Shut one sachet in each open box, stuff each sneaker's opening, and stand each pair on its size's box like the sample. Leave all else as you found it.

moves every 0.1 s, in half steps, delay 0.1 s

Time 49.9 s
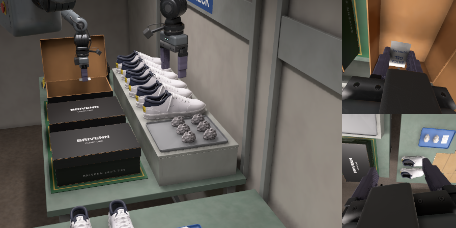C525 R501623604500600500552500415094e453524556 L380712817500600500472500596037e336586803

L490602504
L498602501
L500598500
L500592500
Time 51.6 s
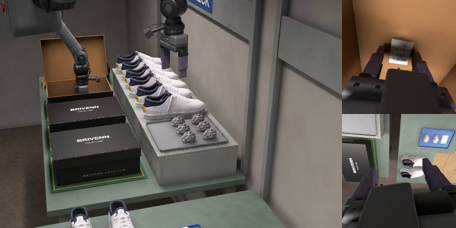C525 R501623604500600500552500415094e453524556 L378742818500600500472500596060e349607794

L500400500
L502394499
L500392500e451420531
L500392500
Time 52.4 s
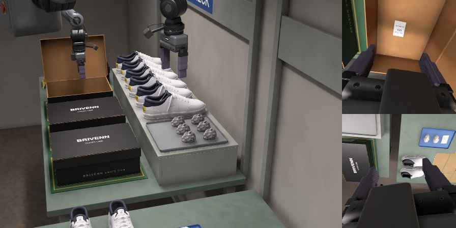C525 R501623604500600500552500415094e453524556 L378695818501600501472500596094e325575804

L499394503
L501394509
L502394518
L505402537
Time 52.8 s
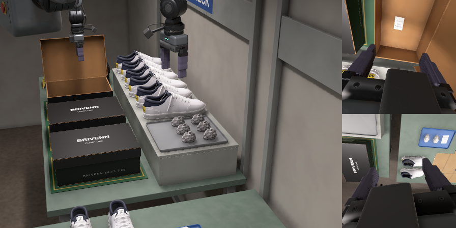C525 R501623604500600500552500415094e453524556 L378672820501600501472499596094e316567803

L510412557
L514432579
L516450592
L516464599
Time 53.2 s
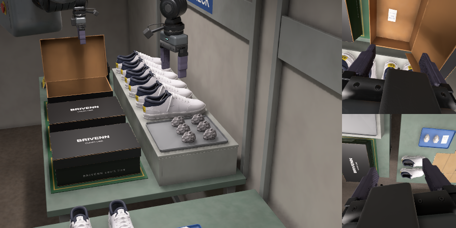C525 R501623604500600500552500415094e453524556 L381656836500600500472500596094e319565804

L515474602e565492516
L517480601e579488516
L516482596e588484515
L512488575e580480506
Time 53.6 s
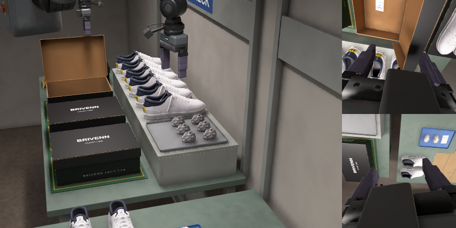C525 R501623604500600500552500415094e453524556 L384651858500600499472501596094e336563807

L507490555e562488501
L502494529
hold
hold
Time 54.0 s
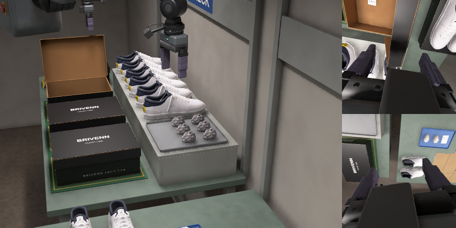C525 R501623604500600500552500415094e453524556 L385649865500600500472500596094e345561807

hold
L501530502
L500560500
L502572485501500502500
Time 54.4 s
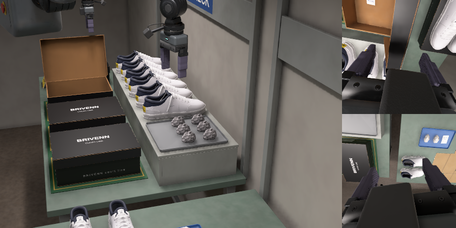C525 R501623604500600500552500415094e453524556 L385656866500600500472500596094e346564807

L510562467504500502500
L517540442508500502500
L522520419514500503500
L523514414519500504500
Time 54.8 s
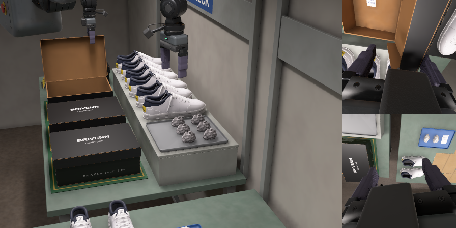C525 R501623604500600500552500415094e453524556 L389665854498600507472493596094e338567807

L526520415526500507500
L525526416529500508500
L526534417529502508500e524508501
L522548422527502509500
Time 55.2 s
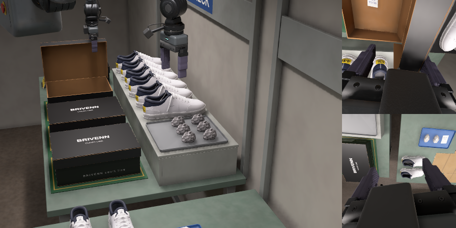C525 R501623604500600500552500415094e453524556 L394670835492596528473471592094e336568807

L521560429526500507500
L519570433524500508500
L518572439524500508500
L516576450523500507500
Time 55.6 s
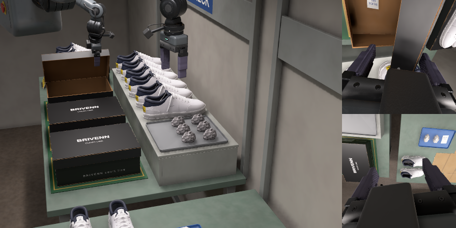C525 R501623604500600500552500415094e453524556 L398684821486587547475451583094e353577805

L513580456520502506500
L510580463521502508500
L510576470520500506500
L506564480517500504500
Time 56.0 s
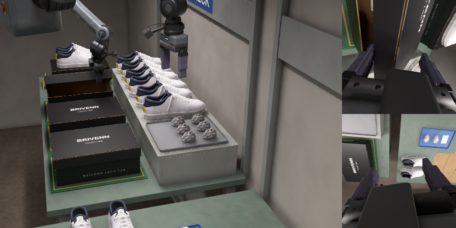C525 R501623604500600500552500415094e453524556 L401702812482577561478437574094e371593796

L502548489512500504500
L501534494508500502500
L502526496506500501500
L499524498
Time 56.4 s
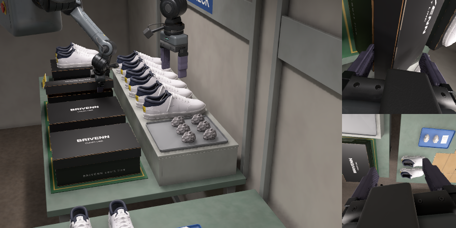C525 R501623604500600500552500415094e453524556 L401710811480572566479431569093e377601789

L500522500
L497524502
L499520503
L501518502
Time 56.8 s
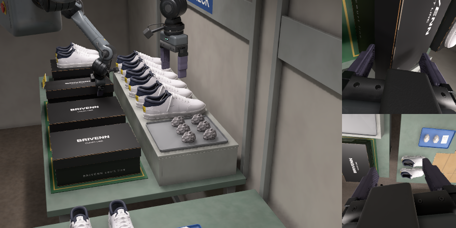C525 R501623604500600500552500415094e453524556 L401715811480572566480431569094e377604787

L501516502
L500516500
L498514501
L498512501
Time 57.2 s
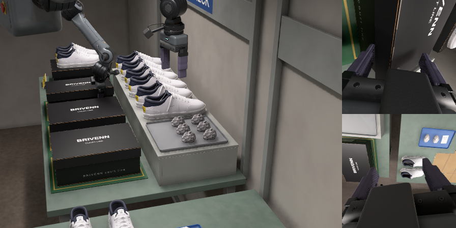C525 R501623604500600500552500415094e453524556 L401719811480572566480431569094e378606786

L499512503
L499512503
L499510503
L499510503
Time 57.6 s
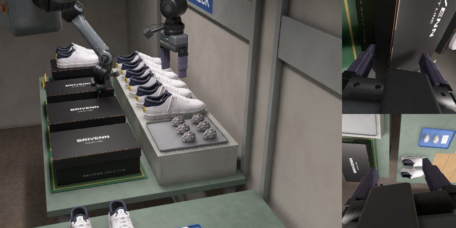C525 R501623604500600500552500415094e453524556 L401721811480572566480431569094e378607784

L499508503
L498504501
L500502500
hold
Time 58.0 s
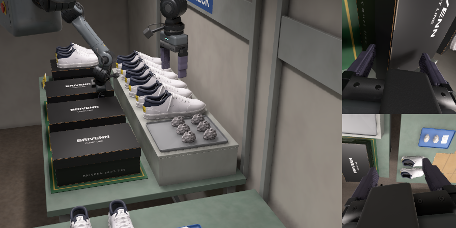C525 R501623604500600500552500415094e453524556 L401722812480572566480431569094e379608784

L500500500
L501496497
L504480483
L510460470499498498500
L509436473491490489500e486456537
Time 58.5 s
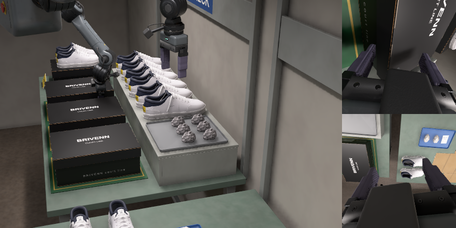C525 R501623604500600500552500415094e453524556 L402718808481573566479431570094e378606785

L505416482480478480500
L502408492471468473500
L501414490466462469500
L502422489469456470500
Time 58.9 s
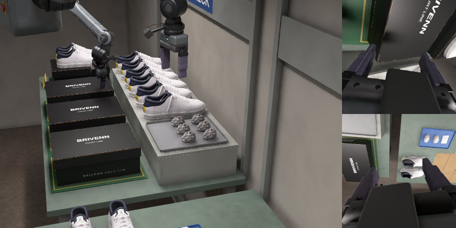C525 R501623604500600500552500415094e453524556 L403699805484587546452452573094e365590799

L505430490476450473500
L507438488481444477500
L505446490484440482500e474464514
L505452490486440485500e490452514
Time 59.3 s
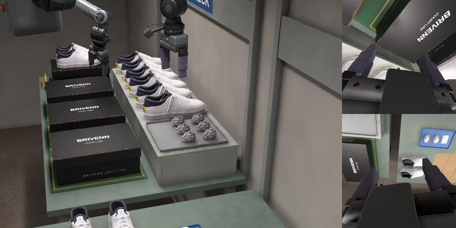C525 R501623604500600500552500415094e453524556 L404685802486596526418474552094e354582804

L505454490486440485500e489452512
L505454490486440485500
L504454488486440485500
L507456488487440487500e471470507
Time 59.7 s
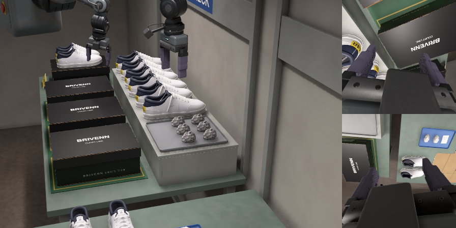C525 R501623604500600500552500415094e453524556 L405675800490599510401489511094e349574806

L508458490490440488500
L509458492492440488500
L508458490491440489500
L509458492494438490500
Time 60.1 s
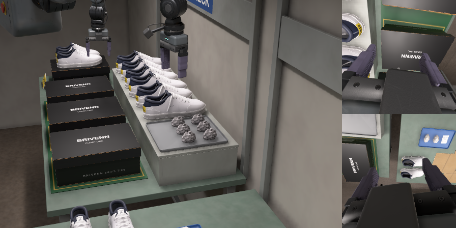C525 R501623604500600500552500415094e453524556 L407665797497600499406497466094e342570807

L507462493495438492500
L507464493496438493500
L507464493497438495500
L507466493498438497500e488486500
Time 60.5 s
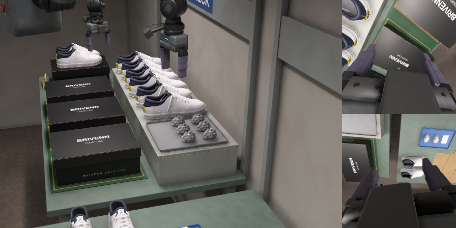C525 R501623604500600500552500415094e453524556 L409657796504600497432500427094e337568807

L507468496498436497500
L508468495498436494500
L507468493498438494500
L506470494498440494500
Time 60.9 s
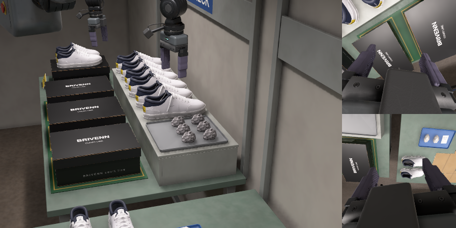C525 R501623604500600500552500415094e453524556 L410650794509600499474501403094e334566807

L507470496497444492500
L505476497498454494500
L503484498500468496500
L502492499499484498500
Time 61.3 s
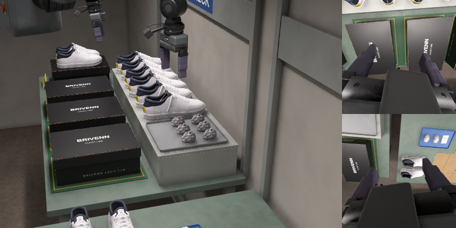C525 R501623604500600500552500415094e453524556 L411644794513599502509500400094e332565807

hold
hold
hold
B500499499
B500494495
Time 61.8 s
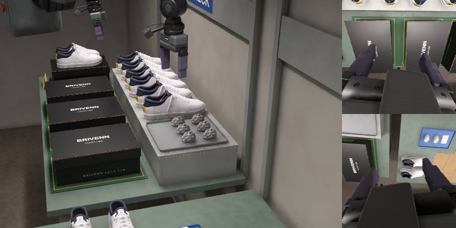C525 R501623604500600500552500415094e453524556 L412644794513599502511500401094e332565807

B500484487
B500473476
B499463466
B499454459
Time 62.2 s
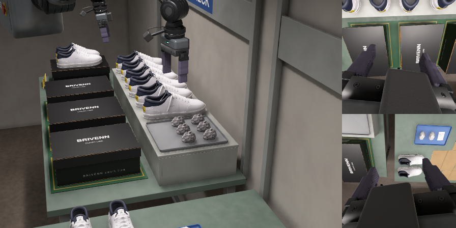C525 R502623586500600500546500411094e451524541 L426644781514599501504500400094e347565799

B499446453
B498441447
B498437443
B498435442
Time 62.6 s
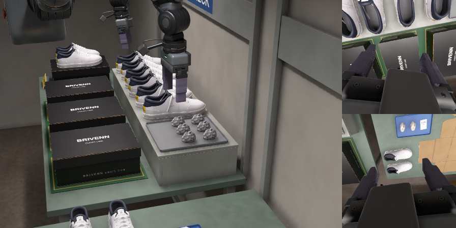C525 R500623542500600500532500405094e442524507 L455644748513599498488500401094e381565778

B497435442
B497438444
B498442447
B499447452
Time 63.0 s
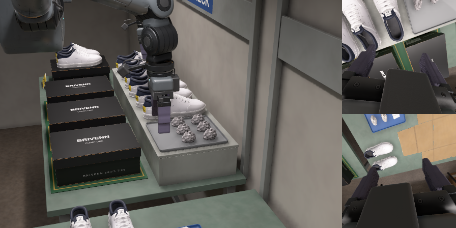C525 R490623496500600500515500401094e426524471 L481644706513599496471500404094e413565749

L500500500 B499454459
B499463467
B499473476
B500484485
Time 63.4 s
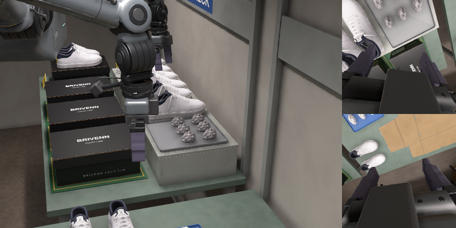C525 R479623469500600500504500400094e414524451 L493644679512599495461500408094e430565729

hold
hold
hold
hold
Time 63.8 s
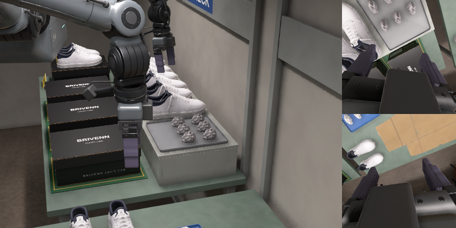C525 R478623468500600500503500400094e413524450 L494644677512599495460500408094e432565727

hold
hold
L522516493499490503462e526500488
L545534485500480504500e555502475
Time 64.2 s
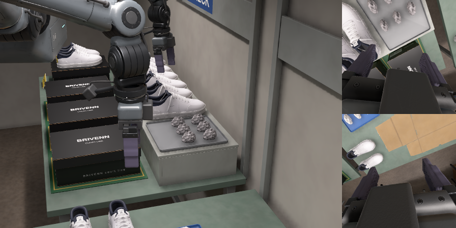C525 R478623467500600500503500400094e413523450 L496645676512599495463499407094e434565726

L566548477500472504500e574512460
L573556477502466506500e580518451
L578560474502464506500
L580560473502464506500
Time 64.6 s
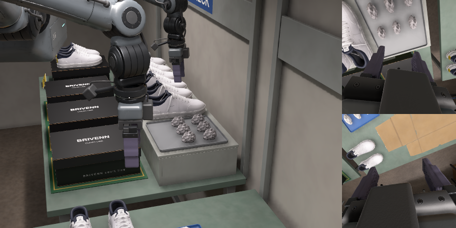C525 R478623467500600500503500400094e413524450 L512657671508600498487499401056e451569716

L580558473500464507500
L580558473500464507500
L575558473502466506500
L571554474500468504500
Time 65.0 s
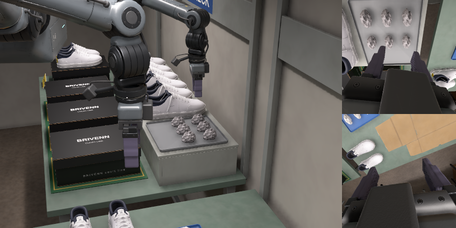C525 R478623467500600500503500400094e413524450 L529670665502600500514500401056e467576697

L556542481499474503500
L539528487501482502500
L520514494501490502500
hold
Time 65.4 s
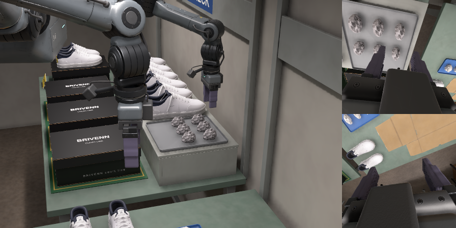C525 R479623467500600500503500400094e413524450 L538677662500600500528500404056e475581684

hold
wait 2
L500500500
L501500502
hold
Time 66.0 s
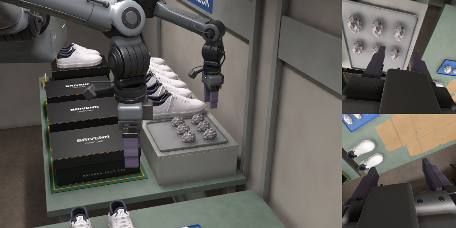C525 R478623467500600500503500400094e413524450 L538677662500600500528500404056e474581684

L501500502
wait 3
R500504500 L500504500
R500516500e500516500 L500516500e501512502
R500532500e500532500 L500532500e501528502
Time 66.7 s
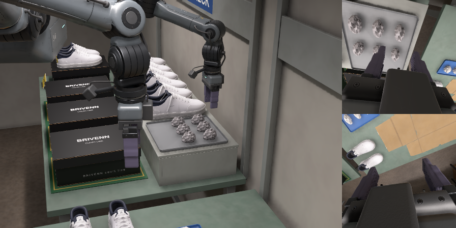C525 R479623467500600500503500400094e413525449 L539678663500600500528500404056e475582684

R498544501e500544500 L498544501e500542500
R500550500e503548498 L500552500e499548498
R500550500e502546499 L500550500e499546498
R500544500e500544500 L500544500e500544500
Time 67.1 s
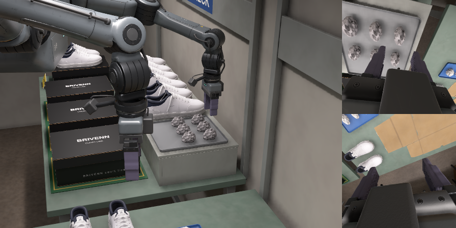C525 R478634467500600500503500400094e413535449 L538688663500600500528500404056e475592683

R500544500e500544500 L502542499e500544500
R500542500e500542500 L500542500e500542500
R500532500e498536501 L500534500e499538503
R500516500e497524502 L500518500e499524506
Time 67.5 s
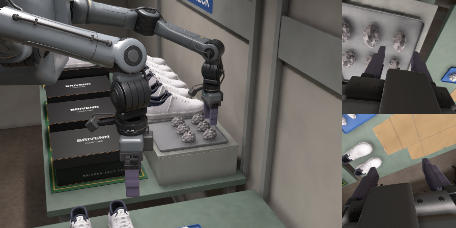C525 R478643467500600500503500400094e413545449 L538698663500600500528500404056e475601683

hold
hold
hold
hold
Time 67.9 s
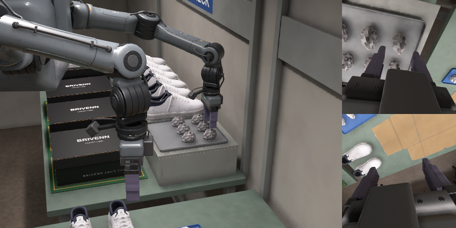C525 R478644467500600500503500400094e413546450 L539699663500600500528500404056e475602684

L500504500
L500522500500492500500
L497544499500484500500
L494550499500486500500
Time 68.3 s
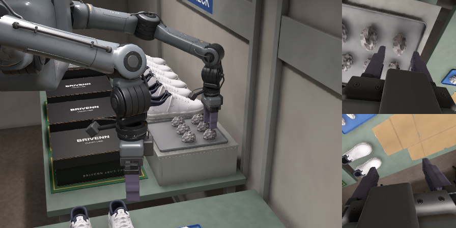C525 R478645467500600500503500400094e413546449 L539702663500600500532500405056e475605682

L498542501499492498495
L501526502
L502512499500500500500
L501504497
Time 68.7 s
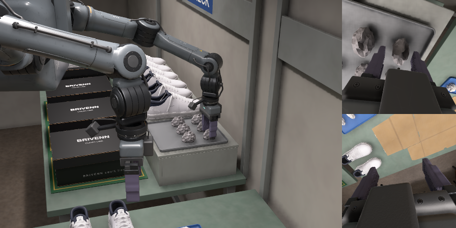C525 R478645467500600500503500400094e413546449 L538710663500600500537500407056e474608679

hold
L499500503500500500495
hold
L500500500500500500495
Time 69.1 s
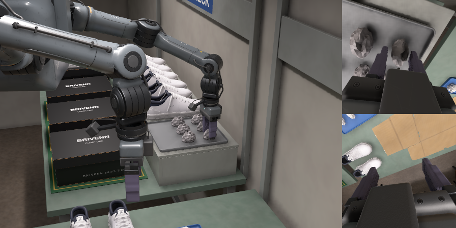C525 R478645467500600500503500400094e413546449 L538710663500600500537500407046e474609679

hold
L500500500500500500495
hold
L500500500500500500495
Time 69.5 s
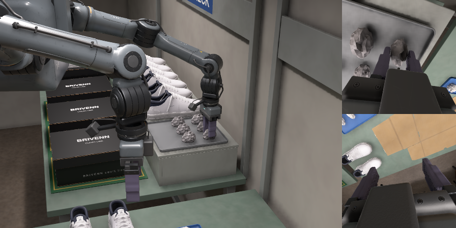C525 R478645467500600500503500400094e413546449 L538710663500600500537500407036e474609679

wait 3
L500500500500500500495
hold
hold
L500472500
L498442501
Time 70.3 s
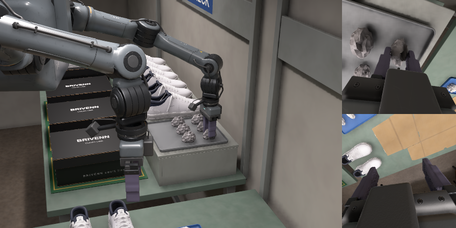C525 R478645467500600500503500400094e413546449 L538710662500600500537500407034e474607681

L494418509
L485410517
L470412531500502500500e478446566
L458424546e470438571
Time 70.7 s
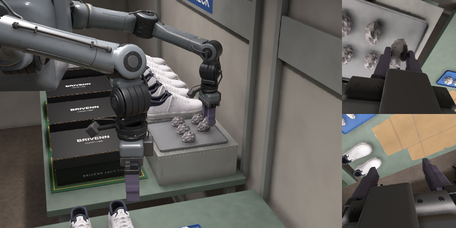C525 R478645467500600500503500400094e412546449 L536692665501600500537500407034e470597693

L445444559499504503500e458438572
L435462565e448440571
L431476570500504500500e437464573
L427484572500504500500e431482570
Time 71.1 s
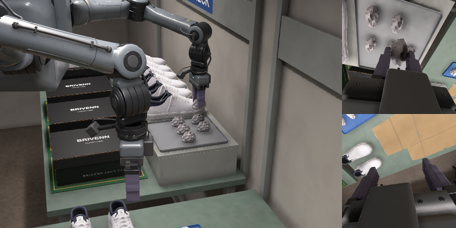C525 R478644467500600500503500400094e412546450 L523680678500600500535500406034e459586710

R500500500 L427488572498504501500
L431488575500504500500
L431490575501504502500
L430488573501504502500
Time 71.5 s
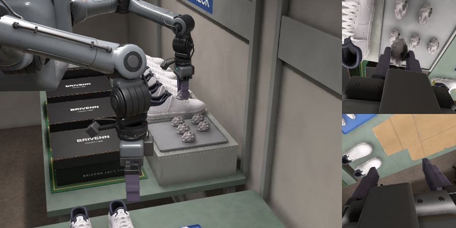C525 R478645467500600500503500400094e413546449 L507677695500600500531500405034e441584723

L430488573500504500500
L430490573500504500500
L431494570500504500500
L436500564
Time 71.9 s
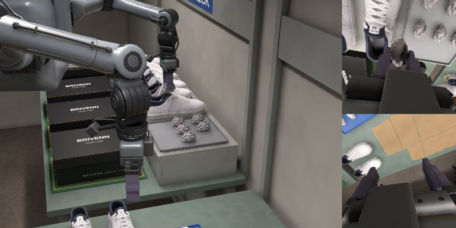C525 R478645467500600500503500400094e413546449 L492675711500600500528500404034e422584730

L455514548500502500500
L473522529
L489514512
L498504504501500502500
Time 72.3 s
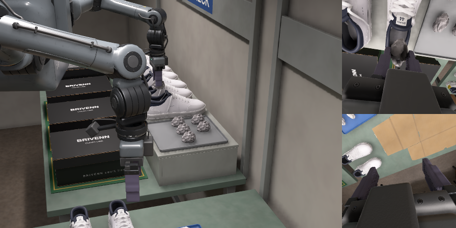C525 R478645467500600500503500400094e413546449 L483678720500600500527500404034e415585732

hold
hold
L497522499500502500500
L497544499
